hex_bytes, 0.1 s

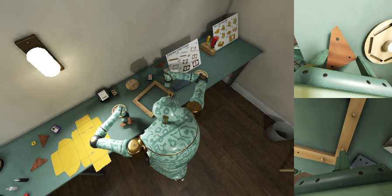R 111 1154 794, 0 100 0, 25 0 97, 0. L -302 1171 460, 0 100 -1, -28 1 96, 87. Base. Camera 1999, -8 86 51, 100 9 0

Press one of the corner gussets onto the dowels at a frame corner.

800800800800800800FEC7A08367EE7FE8049E74CB800800800
